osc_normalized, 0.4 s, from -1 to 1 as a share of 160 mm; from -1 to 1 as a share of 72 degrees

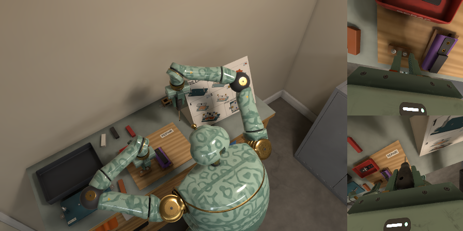R 512 -75 249, 0 1 -100, -24 -97 -1, 33. L 404 208 58, 1 1 -100, -2 -100 -1, 20. Base. Camera -222 366 1269, 53 -29 -79, -55 -83 -6

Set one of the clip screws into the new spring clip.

[0.000, 0.000, 0.000, 0.000, 0.000, 0.000, 1.00, 0.001, 0.000, 0.004, 0.000, 0.000, 0.000, 0.79, 0.000, 0.000, 0.000]
